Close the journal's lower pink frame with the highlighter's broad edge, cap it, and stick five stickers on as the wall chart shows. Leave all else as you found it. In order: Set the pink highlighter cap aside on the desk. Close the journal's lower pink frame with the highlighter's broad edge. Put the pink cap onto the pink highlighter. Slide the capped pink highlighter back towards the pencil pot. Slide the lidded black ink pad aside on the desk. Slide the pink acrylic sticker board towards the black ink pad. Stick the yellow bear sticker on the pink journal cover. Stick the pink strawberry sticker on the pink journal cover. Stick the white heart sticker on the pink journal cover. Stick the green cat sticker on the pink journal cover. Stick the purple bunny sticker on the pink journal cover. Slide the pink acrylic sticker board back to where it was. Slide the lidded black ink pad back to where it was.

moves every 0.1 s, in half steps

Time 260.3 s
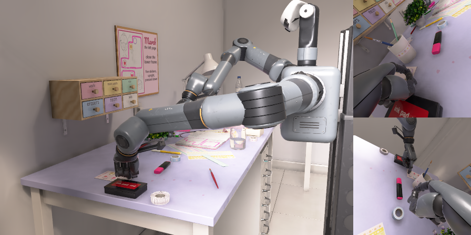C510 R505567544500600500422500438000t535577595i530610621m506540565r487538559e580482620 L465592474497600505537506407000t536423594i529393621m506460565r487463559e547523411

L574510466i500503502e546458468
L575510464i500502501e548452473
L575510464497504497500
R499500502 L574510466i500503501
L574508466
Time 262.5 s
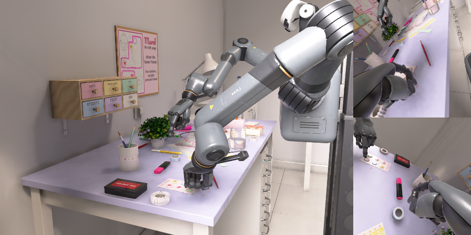C510 R504566544500600500422500438000t535577595i530610621m506540565r487538559e580482620 L517593452497600506529506405000t536423594i530389620m506460565r487463559e582485406

L519508507495502496500i499508503e504500500
L519508507e507502498
L515504506
R499500502 L510496502496502499500
L502484505496504499500
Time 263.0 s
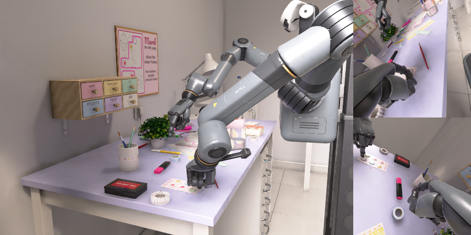C510 R504566545500600500422500438000t535577595i530610621m506540565r487538559e580482620 L519591453498600505528505404000t536423594i529395623m506460565r487463559e584485406

R500500500 L496472511496508499500i500505501
L484468526496514499500i500497498
L468472540498522499500i501493498
L458480551498530499500i501493498
L451484557498532499500
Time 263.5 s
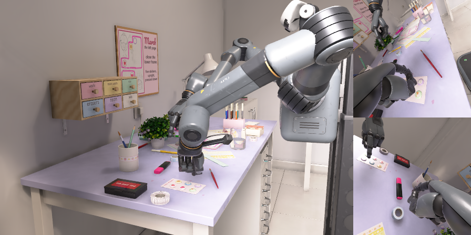C510 R504566544500600500422500438000t535577595i530610621m506540565r487538559e580482620 L511584463499600503509503400000t536423594i529391621m506460565r487463559e578488405

L448486560497534501500
L448486560497534501500
L451486557497532501500
L455486554497530501500
L464488544498524499500
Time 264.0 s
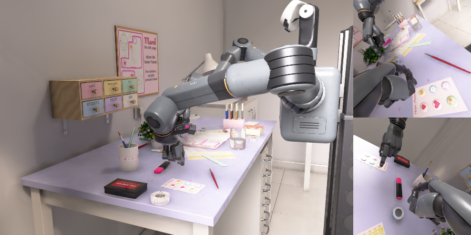C510 R504566544500600500422500438000t535577595i530610621m506540565r487538559e580482620 L498580478500600500478500402000t536423594i530390621m506460565r487463559e559504405

R501500498 L476492530500516500500
L488496515499510502500
L496500505
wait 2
Lt500501501
Lt499510511i500501501m500500501
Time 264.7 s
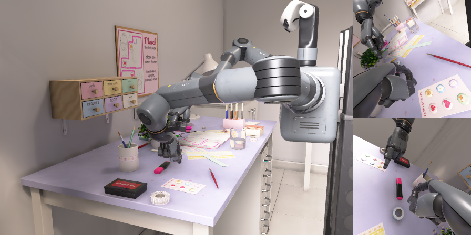C510 R504566544500600500422500438000t535577595i530610621m506540565r487538559e580482620 L495580481499600500472500404000t536423594i530390621m506460565r487463559e553509407

Lt496533526i500502502m500499504r500499502
Lt489567529i499504502m500499505r500499504
Lt486571517i500504502m500497507r500499505
R499500502 Lt486557501m500497507r500499504
Lt491530495r500498504
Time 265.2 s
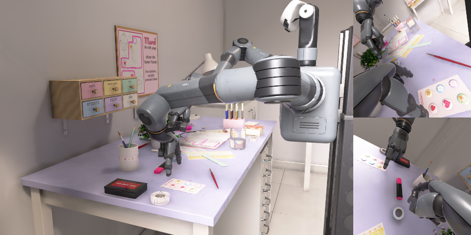C510 R504566544500600500422500438000t535577595i530610621m506540565r487538559e580482620 L496580481499600500472500404058t522500625i529394623m506457573r487461564e553509407

hold
R502500501
hold
hold
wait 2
R510502489500504500500 L505518510t500493502i500502501
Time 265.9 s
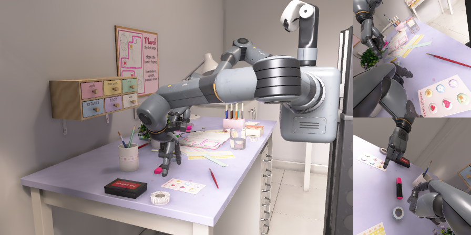C510 R504567544500600500422500438000t535577595i530610621m506540565r487538559e580483620 L496580481499600500472500404071t517513622i529394624m506456575r487460567e553509407

R523506477500508500500 L510534519503500499500t499486502i499507502
R540510461499514502500 L508528514t500484498i499511501
R555514448499518502500 Lt500487494i499512500
R567518435499522502500 Lt500489488i499510497
R569520429497524503500 Lt500488487i499511490
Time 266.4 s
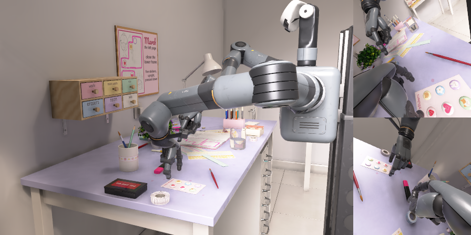C510 R517570533499600500414499450000t535577595i530610621m506540565r487538559e577487621 L497585483500600501472501404042t517492617i528410624m506456575r487460567e552511408

R564520425497524503500e453526466 Lt500489491i499513485
R555520420499526504500e440518442 Lt500490496i499510488
R545520412499526502500e432518419 Lt500491499i499510494
R536522409499526502500e431520402 L501500498500498500500t500488499i499510498
R526522407499526504500e439520388 Li499511499
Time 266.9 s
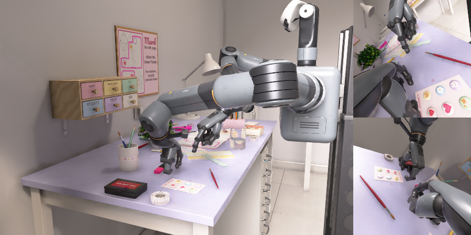C510 R531575510496600499404495472000t535577595i530610621m506540565r487538559e561494603 L497585483500600501473501404016t517475608i526429609m506456575r487460567e552511408

R516520404500526504500e448522381 Li499512500
R505518404500526504500e461524379 L499498502i499507500
R497518403499524504500e475526382 Lt500497500i500505500
R493518408499522504500 L500500500t500501500i500501499
R492518418499520502500 Lt500500498i499507497m500500498r500500499
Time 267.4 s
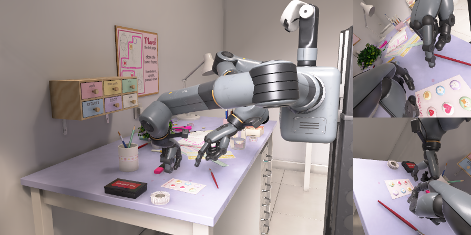C510 R532580484492600500400492496000t535577595i530610621m506540565r487538559e552501570 L497585483500600501473501404003t517468608i525441609m506456575r487460567e552511408

R496516441499514502500 Lt500502500i500502500m500500499r500500499
R499510463499508502500 Lt500498500i500499501m500500501r500501500
R499504485499504502500 Lt501491497i500505497m500500499r500500499
R499502497 Lt500498501i500499501m500500501r500500501
Lt500498500i500502500m500500499r500499500
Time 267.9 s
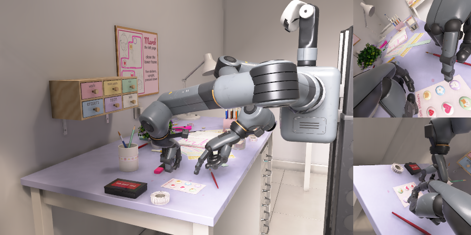C510 R531583475492600501400492504000t535577595i530610621m506540565r487538559e553505559 L497585483500600501473501404000t518463606i525446607m506456574r487460566e552511408

Lt499502502i500497502m500500501r500500501
Li500498501
Re497514503
Re495530509
R501500498e495540509
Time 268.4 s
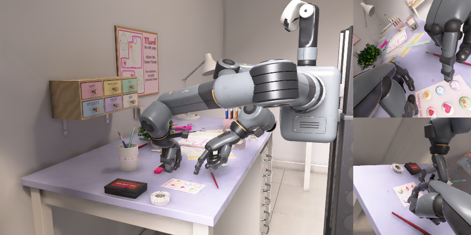C510 R531583475491600500400491504000t535577595i530610621m506540565r487538559e552508561 L497585483500600501473501404000t517465608i525442609m506456575r487460567e552511408

R500506494e497524501
R501518485e502508482
R501532479e505512470
R501542475e505528470
R501542481e503540480
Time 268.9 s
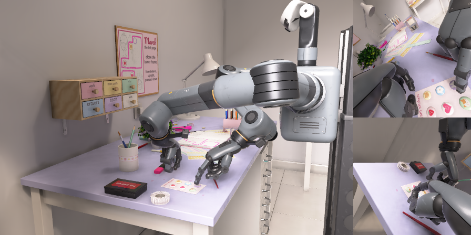C510 R531591470492600501400492504000t535577595i530610621m506540565r487538559e552514556 L497585483500600501473501404000t517465608i525442609m506456575r487460567e552511408

R502530490e501540492
R501516498499500502500e501522498
Re500512500
hold
hold
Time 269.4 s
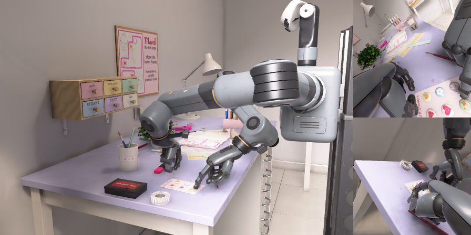C510 R532593469490599500401490504000t535577595i530613620m506540565r487538559e553520555 L497585483500600501473501404000t517465608i525442609m506456575r487460567e552511408

Ri500496501 L501502498
L506506496
Ri499495502 L514514490498502499500
L524524486
Ri499494502 L530532481500502500500
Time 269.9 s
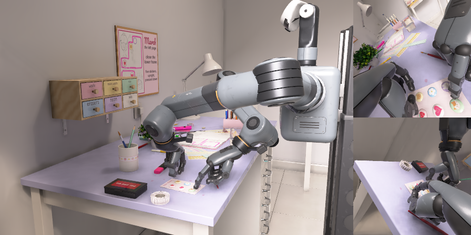C510 R531593469489599500401489504000t535577595i530613620m506540565r487538559e553520555 L501589481500600500472500404000t517465608i525442609m506456575r487460567e554510407

Ri499493502 L525532484500502500500
Ri499493503 L517528489
L506520496
Ri499492503 L500512500
hold
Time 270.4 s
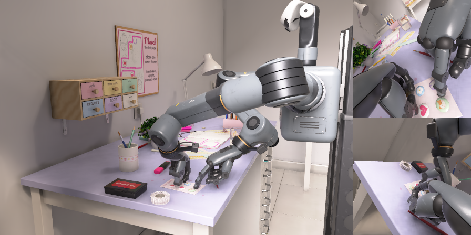C510 R531593469489599500401489504000t535577595i530612620m506540565r487538559e553520555 L504594479500600500472500404000t517465607i525443609m506456575r487460567e555510406

L500504500
R501506503i499492503
Ri499491503
hold
L497504501
Ri499491503 L495502502t500500501
Ri499491503 L489502507
Ri499490503 L484502509t500500501
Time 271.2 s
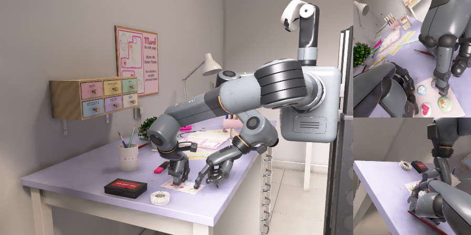C510 R531593469489599500401489504000t535577595i530611620m506540565r487538559e553520555 L503594480500600500472500404000t518465607i525443609m506456575r487460567e555511406

L481502512
L478502513
L476502514i500499501
L477502515t499501501
L478504513
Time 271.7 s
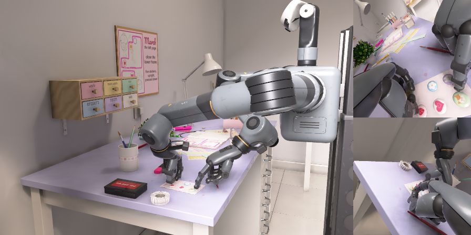C510 R531593469489599500401489504000t535577595i530610620m506540565r487538559e553520555 L497594483500600500471500404000t518464607i525442609m506456575r487460567e550515408

L479504510t499502501
L485504507
L489502507
L492500504
Ri499494502 L497496501t499503501i500497500
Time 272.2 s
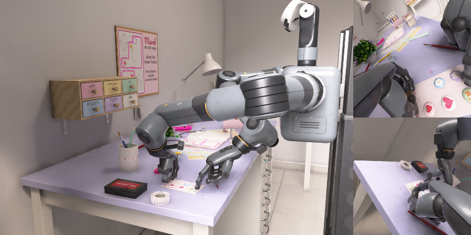C510 R531593470489599500401489504000t535577595i529608621m506540565r487538559e553520555 L494594485500600500472500404000t517465608i525442609m506456575r487460567e548518410

Lt499503501
Ri500495502 L500496500t500503500
Ri500496502 Lt500504499i500497500
Ri500496501 L498496499t500502499i500498500
Lt500506500i500494500
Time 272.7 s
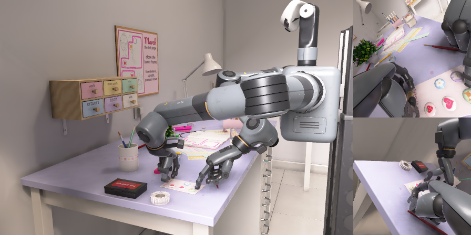C510 R531593470489599500401489504000t535577595i529608621m506540565r487538559e553520555 L494593485500600500472500404007t517470608i525438609m506456575r487460567e548517410

Ri500497501 L500498500t500502500i500498500
L500498500t500505500i500495500
hold
R500506500i500497501
L499500502
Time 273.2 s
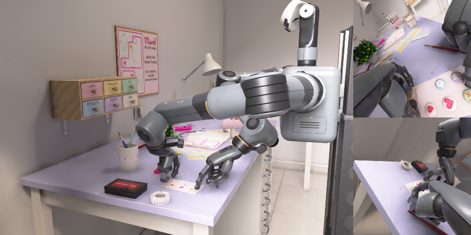C510 R531593469489599500401489504000t535577595i529608621m506540565r487538559e553520555 L494592485500600500472500404015t517476608i526432609m506456575r487460567e548517410

Ri500498501 L497500503
L493502506
L489502507
Ri500498500 L486504508
L489510507
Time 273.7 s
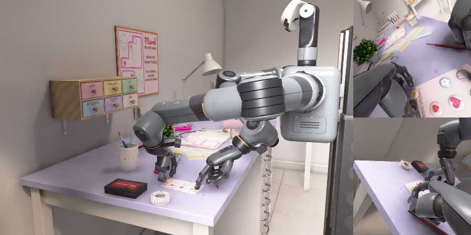C510 R531593469489599500401489504000t535577595i529609621m506540565r487538559e553520555 L492593487500600500471500404015t517476608i526432609m506456575r487460567e546519411

Ri500499500 L495514502
L499510502
Ri500498501 L500508500
Ri500498501 Lt501500500
R500504500 Li500499500
Ri500498501
Ri500499501 Lt501501500
L500502500i500499501
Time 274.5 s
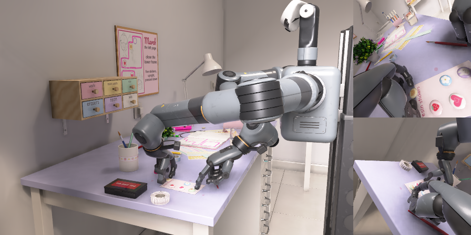C510 R532593469490599500401490504000t535577595i529610621m506540565r487538559e553520555 L491595487500600500471500404015t517476607i526432608m506456575r487460567e546520411

L500494500t501501501
L500484500
Ri500499500 L501486498t501497500i500503499m500500499r500500499
Ri500499500 L503494499t500494498i499506498m500500497r500500497
L503500497t500498500i500502500m500500501r500499500
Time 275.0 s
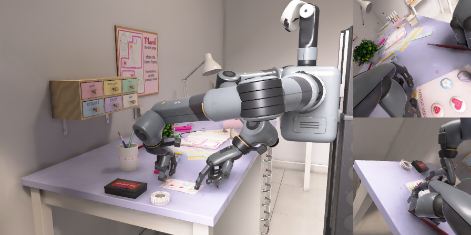C510 R532593469490599500401490504000t535577595i530611620m506540565r487538559e553520555 L492592487500600500471500404011t518473607i526435608m506456573r487460565e546519411

Ri500498501 L506500496t500497499i500503499m500500501r500500501
R499504502 L508500496t500491497i499508496m500500498r500500499
L506500496t500498501i500504501m500500501r500500501
L506500496t500499501m500500501r500500501
L508500496t500501502i500501503
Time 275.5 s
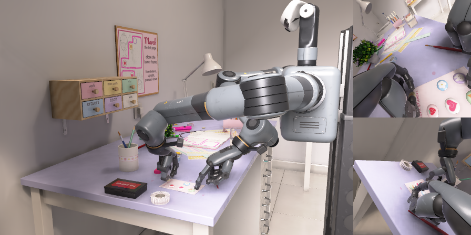C510 R532593469490599500401490504000t535577595i530611621m506540565r487538559e553520555 L494592486500600500472500404004t518469607i525439609m506456575r487460567e548518410

L508500495t500499500
Ri500497500 L507500494t500497500i500503500
Lt500497499i500504498m500500499r500500499
Ri500497501 L503502499t500499500i500501499m500500501r500501500
Ri500496501 L503506499t500498499i500503499m500500499r500500499
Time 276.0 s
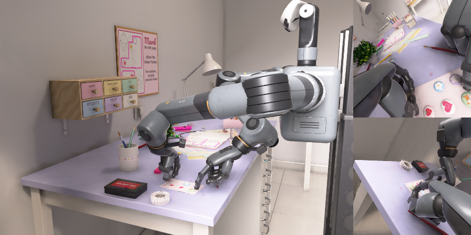C510 R531593469490599500401490504000t535577595i530610620m506540565r487538559e553520555 L495592485500600500472500404000t518466607i525443608m506456575r487460567e549517409

L500510500t500495498i499505498m500500497r500500498
Ri500496502 L500512500t499500500i500500501m500500499r500499500
Ri500498501 L500510500t499501501i500497501m500500501r500500501
Ri500498502 L495506502m500500502
Ri500497502 L489502507t500501501i500497501
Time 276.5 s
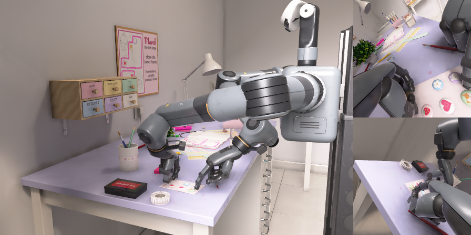C510 R532593469490599500401490504000t535577595i530611620m506540565r487538559e553520555 L495594485500600500472500404000t517464607i525444608m506456574r487460566e548518409

L490498505
L495496502t500503501i500496501
Ri500497501 L497496501
Ri500498501 L500496500t500503500
L500496500t500504500i500497500
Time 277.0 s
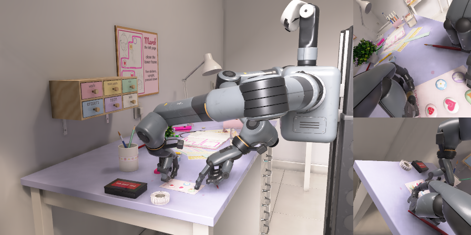C510 R531593469490599500401490504000t535577595i530610621m506540565r487538559e553520555 L494593486500600500472500404003t517468607i525439609m506456575r487460566e548518410

Lt500502500i500498500
Ri500497500 L498498499t500506501i501494500
L499498497t500502500i500498500
Ri500498500 L500498500t500506501i500495500
Ri500497501 L500498500t500504500
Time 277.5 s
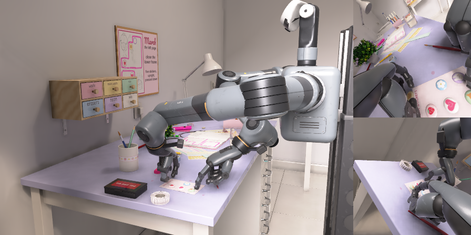C510 R531593469490599500401490504000t535577595i530610620m506540565r487538559e553520555 L494593486500600500472500404013t517474608i526433609m506456575r487460566e548518410

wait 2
Ri500496502
hold
L497500503
Ri500497501 L493500506
L491502507
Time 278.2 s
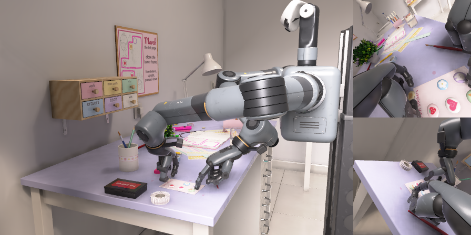C510 R531593469490599500401490504000t535577595i530610621m506540565r487538559e553520555 L493592486500600500472500404016t517476608i526432609m506456575r487460566e547518410

L490504509
L492508505
L495512502
L499512502
L500508500
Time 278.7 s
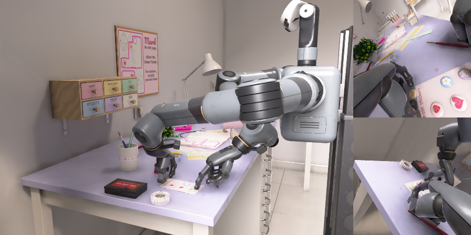C510 R531593469490599500401490504000t535577595i530610620m506540565r487538559e553520555 L491594487500600500472500404016t517476608i526432609m506456575r487460566e546520411

L502508501
hold
hold
Ri500497502
L500504500
L499500502i500499500
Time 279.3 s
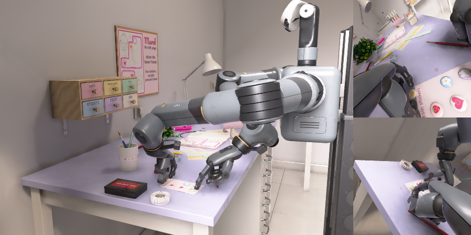C510 R532593469490599500401490504000t535577595i530610621m506540565r487538559e553520555 L492595487500600500471500404015t517476607i526432609m506456575r487460566e546521411

Ri500498501 L499498502
L497502501
L497506501t501497500i500503500
Lt500495500i499505500
Ri500498500
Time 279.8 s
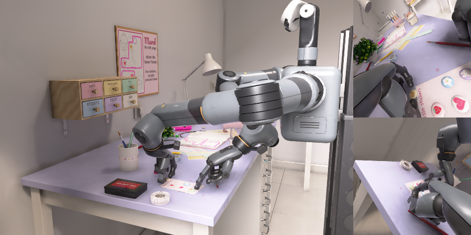C510 R532593469490599500401490504000t535577595i530611621m506540565r487538559e553520555 L491595488500600500472500404012t518474608i526434609m506456575r487460566e545521412

Li500505500
hold
Ri500496501 Lt500498500
hold
Lt500498500
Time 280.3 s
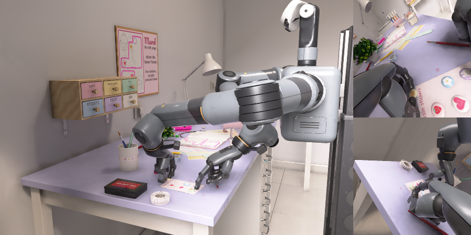C510 R531593469490599500401490504000t535577595i530610620m506540565r487538559e553520555 L491595488500600500472500404007t517470607i525439608m506456575r487460566e545521412

Lt500499499i500503499
Lt501493497i499509496m500500497r500500498
Lt501489495i499512494r500500497
Lt501492497i499507496m500500497r500500497
Lt501494498i499506498m500500497r500500497
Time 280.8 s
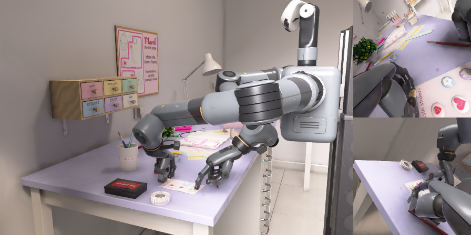C510 R531593469490599500401490504000t535577595i530610620m506540565r487538559e553520555 L491595488500600500471500404005t516470607i525440608m506456572r487460564e545521412

L499496497t502498500i500503500m500500497r500500497
Ri500496502 L499490497r500499498
L498486499i500503499
L499484502m500500499r500499499
Lt500499499i500501499
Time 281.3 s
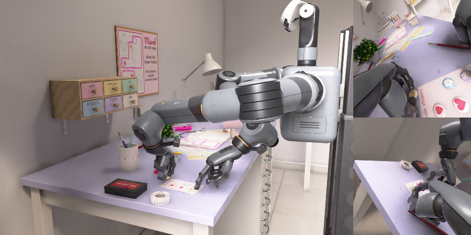C510 R531593469490599500401490504000t535577595i530610621m506540565r487538559e553520555 L491592488500600500472500404006t517470607i525440609m506456569r487459561e546520411

L500498500
Lr500500501
hold
L500500500e499492502
Ri500497501 Le493478506
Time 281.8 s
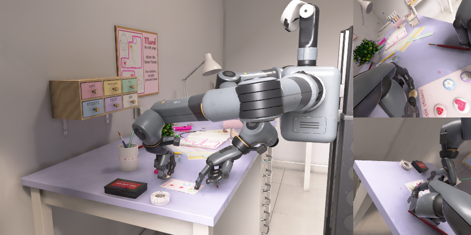C510 R531593469490599500401490504000t535577595i529610621m506540565r487538559e553520555 L491592488500600500472500404006t517470607i525440609m506456568r487459561e546519411

Le493468508
Le495466507
Le492470510
Le491468512
Le494470511
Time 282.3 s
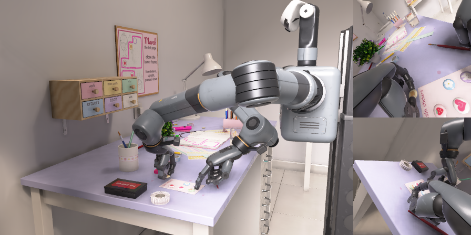C510 R531593469490599500401490504000t535577595i530610621m506540565r487538559e553520555 L491592488500600500472500404006t517470607i525440609m506456568r487459561e544510414

Le494472511
Le493472512
Le493470514
Le492470516
L498500499498500499500e492472516
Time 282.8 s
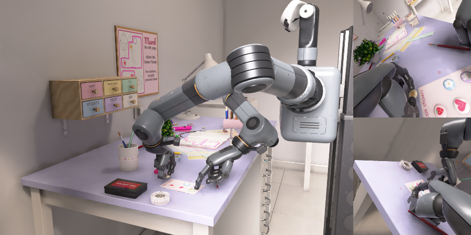C510 R531593469490599500401490504000t535577595i530610621m506540565r487538559e553520555 L491592488500600500472500404006t517470607i525440609m506456568r487459561e542503417

Le491472518
L500500500e494472517
Le496482511
hold
hold
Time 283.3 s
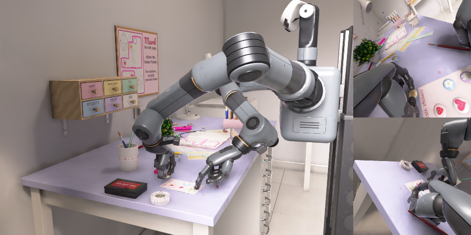C510 R531593469490599500401490504000t535577595i530610621m506540565r487538559e553520555 L491592488500600500472500404006t517470607i525440609m506456568r487459561e540497421

L499492504
L500482511
L501470526
L502466546
L507468569500498500500
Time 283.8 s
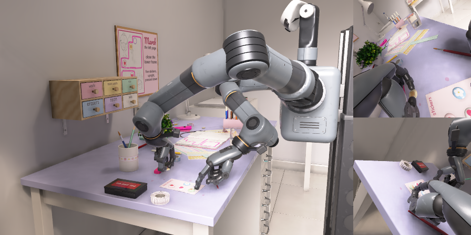C510 R531593469490599500401490504000t535577595i530610621m506540565r487538559e553520555 L491586493500600500472500404006t517470607i525440609m506456568r487459561e540496422

L509474584e476482536
L511480591e470482547
Ri500497501 L512484596502498501500e471484551
L518488596e472484552
L524490592e474486554
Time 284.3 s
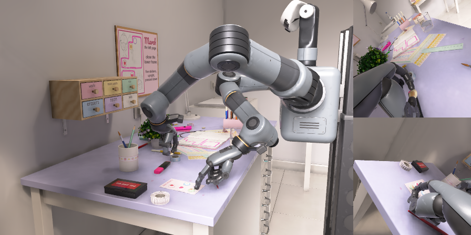C510 R531593469490599500401490504000t535577595i530610621m506540565r487538559e553520555 L495580518500600500474500404006t517470607i525440609m506456568r487459561e532491434

L530494592499498502500e477484556
L535498592e480482561
L537500590502498501500e482482566
L539500591e485482569
L539500591502498501500e490484575
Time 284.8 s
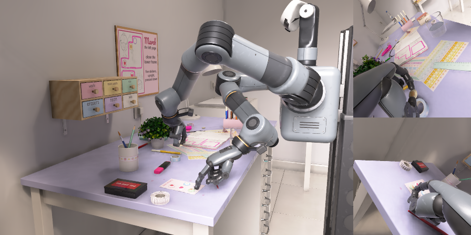C510 R531593469490599500401490504000t535577595i530610621m506540565r487538559e553520555 L504580544500600499475499403006t517470607i525440609m506456568r487459561e526486452

L539500591502498501500t501497500i500503499e494482579
L536500592502498501500r500500499e498486582
L536500592502498501500e501488584
L533502591e505494585
L526504591502498501500t501498499
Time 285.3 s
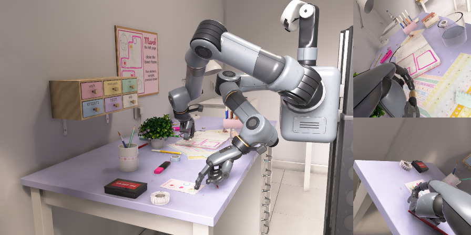C510 R531593469490599500401490504000t535577595i530610620m506540565r487538559e553520555 L514580569500600499477499403006t517470608i525440609m506456568r487459560e526483476

L515508593i500502499m500500501r500500501
L505510596t500499499m500500502r500501502
L496512597502498501500e507540579
L490512597502498501500i500501500m500500502r500500502e512546579
L490512592m500500502r500500502e514552573
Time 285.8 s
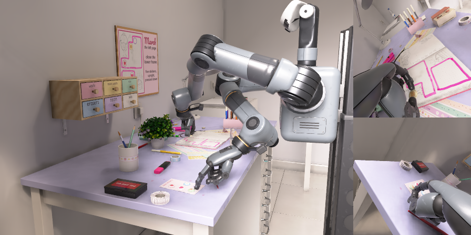C510 R531593469490599500401490504000t535577595i530610620m506540565r487538559e553520555 L515582595500600500478500402006t517471608i525441609m506456570r487459562e527492498

L490512584
L492508563
L494506540502498501500m500500501
L496502518t500499500r500500501
Lm500500501
